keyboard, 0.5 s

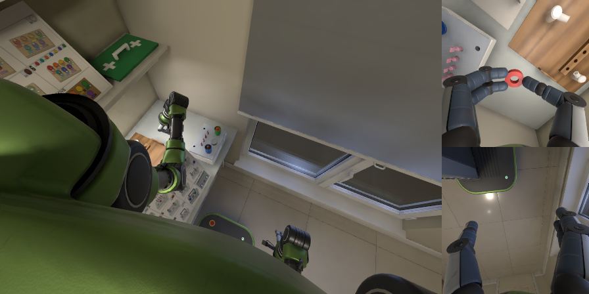R 250 922 -48, 5 99 10, 42 -11 90, 126, tips 0 -75 146, 12 74 147, -12 74 147. L -265 799 505, -1 99 -12, -100 -2 -8, 20, tips 0 19 129, 12 -19 131, -12 -18 130. Base. Head 25 62. Camera 991, 0 88 47, 100 0 0

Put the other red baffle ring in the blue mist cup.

L> d125 r2 s32 i4 e17 l1 x15
